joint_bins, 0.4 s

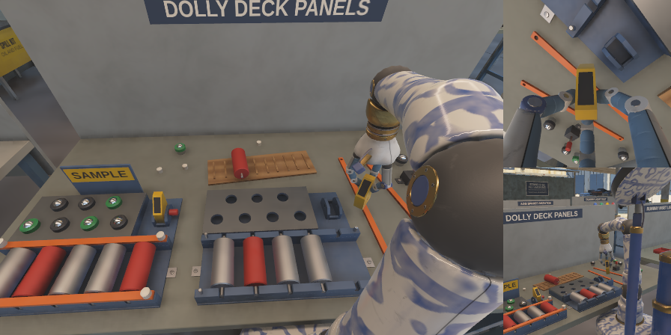R joints 37 5 18 100 -11 75 -29, 414 -170 982, -4 -15 -99, 97 22 -7, 17, tips 0 -20 146, 16 9 145, -9 6 143. Torso joints 388. Base. Camera 23 147 1418, 73 -3 -69, -5 -100 0

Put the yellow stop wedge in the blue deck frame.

114 131 142 127 119 132 74 4 129 127 128 128 128 129 126 128 129 128 128 128 128
